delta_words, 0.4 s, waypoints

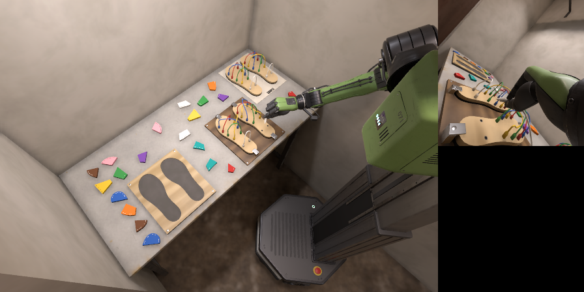R 224 991 714, -67 74 -3, -73 -66 -17, 0, tips 15 38 125, 16 53 126, 6 44 68, -10 41 61. Base. Camera 1105, 1 87 49, 100 -1 0

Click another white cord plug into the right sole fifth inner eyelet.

R left 7 up 7 near 11 tipaway 17 ccw 4 tipleft 3t500507498i502491497m500500500r500500500 B500500501
